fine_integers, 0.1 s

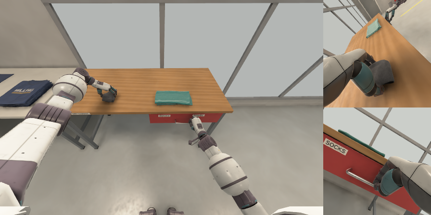R 654 -242 742, 60 10 -79, 79 0 61, 0, tips 21 51 151, 29 63 154, 7 66 153. L 850 457 861, 11 1 -99, -20 98 -1, 62, tips 21 -17 153, 29 -100 154, 6 -98 154. Base. Head 0 49. Camera 155 0 1500, 66 0 -75, 0 -100 0
65367,-24213,74189,18437,19110,7271,0,2106,5084,15061,2875,6270,15387,676,6602,15272,85007,45721,86071,-3006,30156,7,6173,2107,-1694,15288,2930,-9977,15426,602,-9838,15436,0,0,0,4,8491

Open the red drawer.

65565,-24254,73789,18466,19117,7218,0,2394,6429,14563,2902,5023,14840,623,6246,15122,85180,45715,85770,-3001,30173,51,4341,2141,-2016,15288,2982,-9557,15425,602,-9338,15436,16,10,2,8,8494
